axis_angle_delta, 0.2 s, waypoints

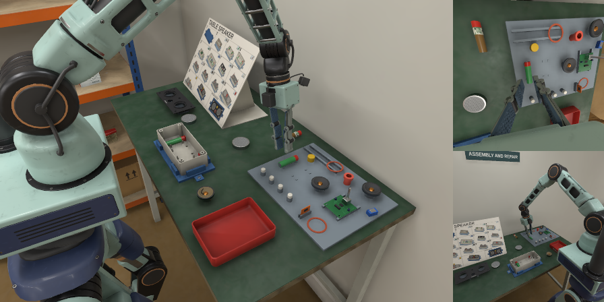R 562 72 78, 2 -25 -97, 24 -94 24, 26. Base. Camera 119 -537 635, 31 72 -62, 91 -42 -3

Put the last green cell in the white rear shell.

position: 1.2 -1.0 -0.7; rotation: -0.05 -0.35 -0.93 7.7
base: 0.0 0.0 0.0
